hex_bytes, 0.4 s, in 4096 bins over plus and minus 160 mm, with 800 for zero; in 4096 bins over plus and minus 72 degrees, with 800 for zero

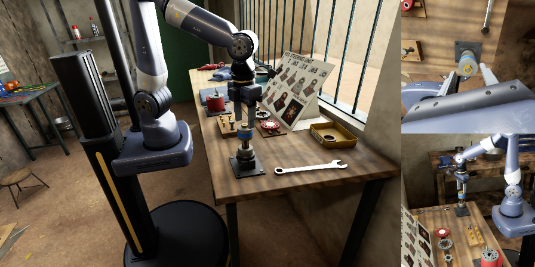R 102 307 608, 0 100 0, 44 0 -90, 56. Base. Camera 491, -6 48 87, 99 12 0

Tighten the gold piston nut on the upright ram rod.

7FD80053B8008008005C6800800800
